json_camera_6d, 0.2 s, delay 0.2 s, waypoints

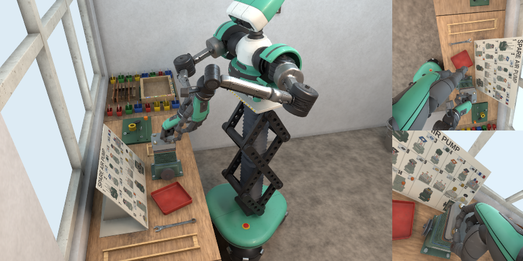R -109 50 1475, 3 84 55, -100 1 5, 2, tips 17 34 107, 22 56 108, 7 45 63, -10 43 56, -21 41 51. L -54 -62 1178, -62 0 78, -27 -94 -22, 10, tips 69 -88 87, 29 -109 120, 5 -116 127, -18 -110 121, -41 -93 104. Base. Camera 1057, -4 -83 -56
{"right": {"position": [-0.109, 0.050, 1.475], "rotation": [-0.040, 0.550, -0.835, -0.999, 0.006, 0.052], "gripper": 0.002, "thumb": [0.017, 0.034, 0.107], "index": [0.022, 0.056, 0.108], "middle": [0.007, 0.045, 0.063], "ring": [-0.010, 0.043, 0.056], "little": [-0.021, 0.041, 0.051]}, "left": {"position": [-0.054, -0.062, 1.178], "rotation": [-0.733, 0.350, -0.584, -0.274, -0.937, -0.218], "gripper": 0.010, "thumb": [0.069, -0.088, 0.087], "index": [0.029, -0.109, 0.120], "middle": [0.005, -0.116, 0.127], "ring": [-0.018, -0.110, 0.121], "little": [-0.041, -0.093, 0.104]}, "base": [0.000, 0.000, 0.000]}

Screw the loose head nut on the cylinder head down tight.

{"right": {"position": [-0.107, 0.052, 1.476], "rotation": [0.222, 0.533, -0.816, -0.974, 0.156, -0.163], "gripper": 0.004, "thumb": [0.017, 0.032, 0.107], "index": [0.022, 0.058, 0.108], "middle": [0.007, 0.045, 0.062], "ring": [-0.010, 0.042, 0.056], "little": [-0.021, 0.041, 0.051]}, "left": {"position": [-0.054, -0.062, 1.178], "rotation": [-0.729, 0.355, -0.585, -0.274, -0.935, -0.226], "gripper": 0.010, "thumb": [0.068, -0.087, 0.087], "index": [0.029, -0.110, 0.120], "middle": [0.005, -0.117, 0.127], "ring": [-0.018, -0.109, 0.122], "little": [-0.041, -0.093, 0.105]}, "base": [0.000, 0.000, 0.000]}
